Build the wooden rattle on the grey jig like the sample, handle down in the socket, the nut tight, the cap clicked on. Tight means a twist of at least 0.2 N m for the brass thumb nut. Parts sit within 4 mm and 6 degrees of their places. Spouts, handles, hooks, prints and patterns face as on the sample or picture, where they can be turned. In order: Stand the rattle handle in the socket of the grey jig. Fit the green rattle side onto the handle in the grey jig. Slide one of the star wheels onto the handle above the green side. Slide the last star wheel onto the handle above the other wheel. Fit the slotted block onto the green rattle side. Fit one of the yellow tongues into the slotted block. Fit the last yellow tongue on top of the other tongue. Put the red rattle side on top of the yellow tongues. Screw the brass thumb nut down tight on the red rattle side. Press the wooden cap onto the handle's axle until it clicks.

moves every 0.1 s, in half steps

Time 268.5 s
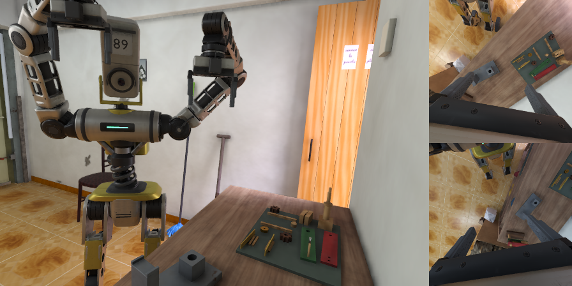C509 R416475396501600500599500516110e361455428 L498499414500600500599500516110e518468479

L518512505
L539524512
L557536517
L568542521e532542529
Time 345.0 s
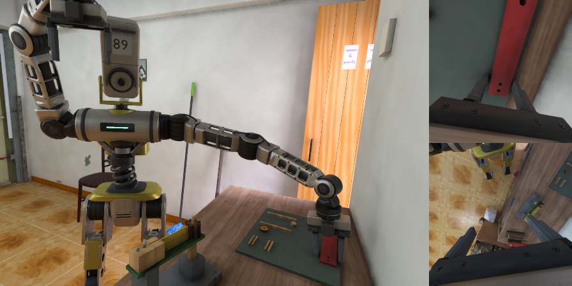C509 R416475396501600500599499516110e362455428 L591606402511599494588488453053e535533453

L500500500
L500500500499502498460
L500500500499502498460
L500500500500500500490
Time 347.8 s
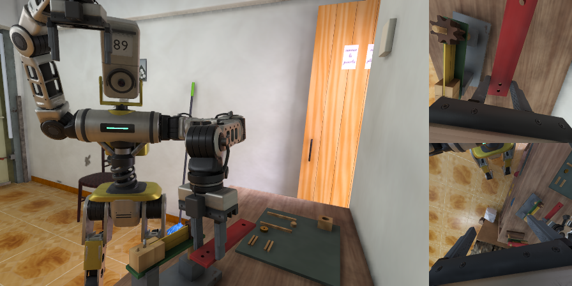C509 R417475396500600500599500516110e362456428 L499569348508599494579490440043e514515422

L403472478501504502500
L406474480500504500500
L413474480500504500500
L430478483e453486476
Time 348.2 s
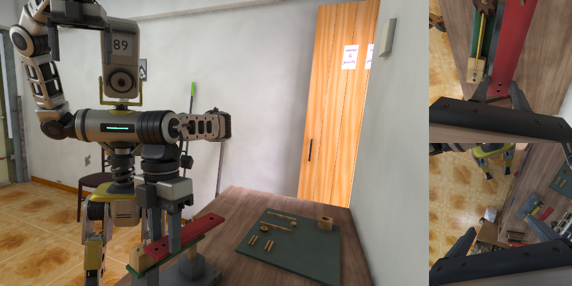C509 R416475396500600500599500516110e362455428 L479563343507600494578491438043e503513414

L450486488500502500500e466488485
L473492495e480492492
L490498498
hold
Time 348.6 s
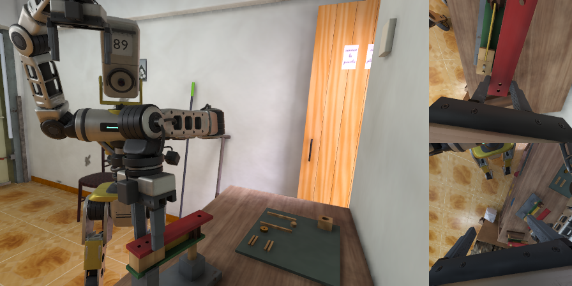C509 R416475396501600500599500516110e362455428 L474561342507600494577491437043e498511411

L500500500
hold
L496500511
L491502527
L487502537499500498500
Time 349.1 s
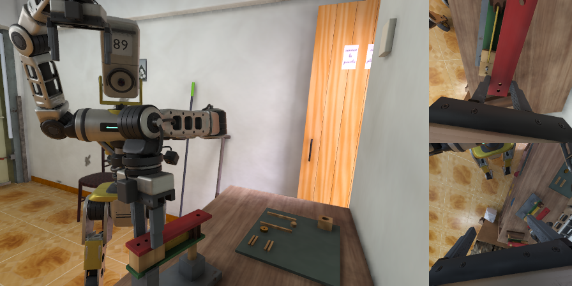C509 R416475396501600500599499516110e362455428 L473562344507600494577490437043e500511413

L485502543
L487506537499500498500
L490510525
L494514512
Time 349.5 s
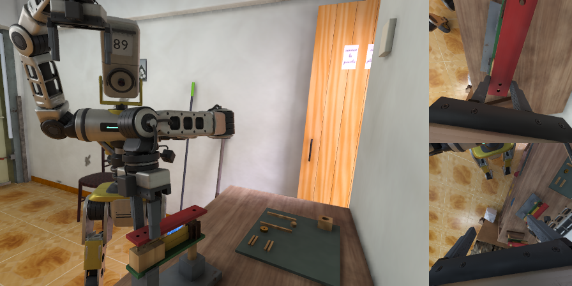C509 R416475396501600500599500516110e362455428 L470563352509599493577488437043e505511416

L499516503
L500520500
L500522500
L501528502500502500500
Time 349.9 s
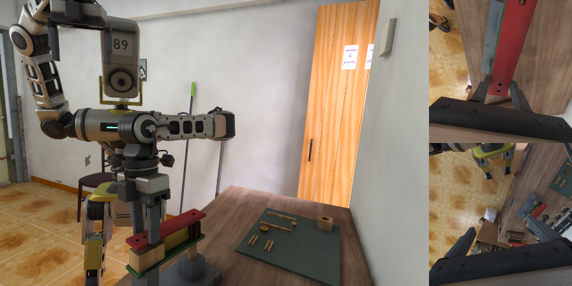C509 R416475397501600500599500516110e362455428 L469566352509599492577488438043e506513416

L501536502
L501532502
L501524502
Le496496497
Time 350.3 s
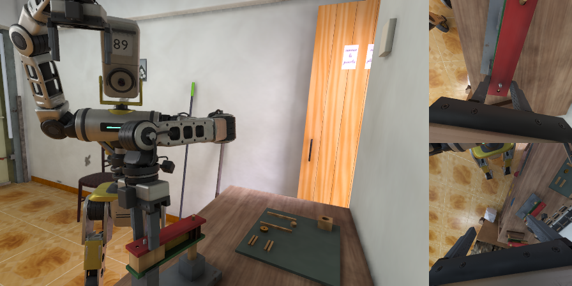C509 R416475396501600500599499516110e362455428 L469569352508599492577488437043e506515416

hold
hold
hold
L501506502
L501502502502500499515
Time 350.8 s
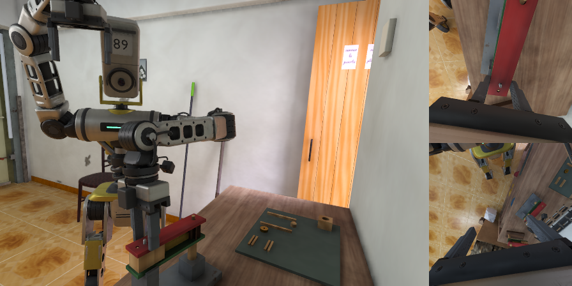C509 R416475396501600500599499516110e362455428 L469569352508599492577488437043e506513416

hold
L500500500
hold
L500496500
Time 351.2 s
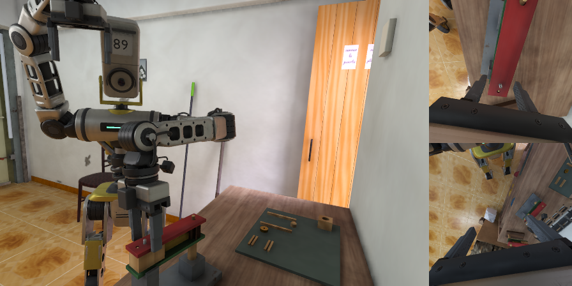C509 R416475396501600500599500516110e362455428 L469569352509599493577489437058e506513416

L500478500
L501456502
L506436508
L512430521500496500492
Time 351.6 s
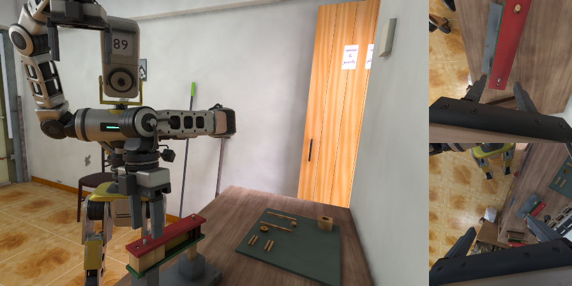C509 R416475396501600500599500516110e362455428 L470560353509599493577489437058e506510417

L526450545501478502500
L542480569501460502500
L549508581501456502500
L551524584502456504500e566508564
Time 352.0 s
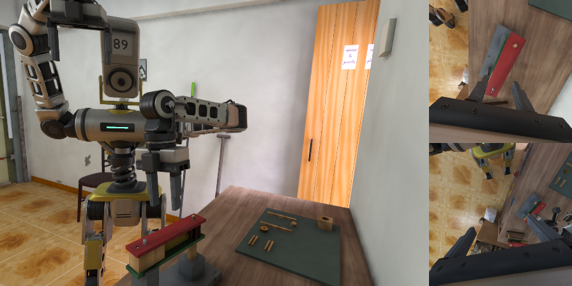C509 R416475396501600500599499516110e362455428 L478555367509599494590489457050e517508426

L552534586502456504500
L552536586504456503500
L556538584504456503500
L558538581502456504500
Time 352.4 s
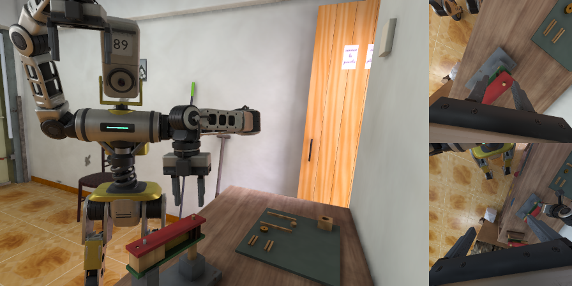C509 R416475396501600500599499516110e362455428 L489562385508600498599492489050e530512442

L559536578501456502500
L563536576501454502500
L566536573501452502500
L567538570499452503500
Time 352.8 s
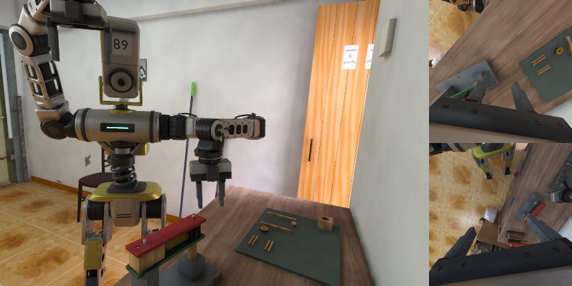C509 R416475396501600500599499516110e362455428 L503570402506600501597494525050e539518463

L570538568500454504500
L573538565502454504500
L574538562501452502500
L576538557498450501500
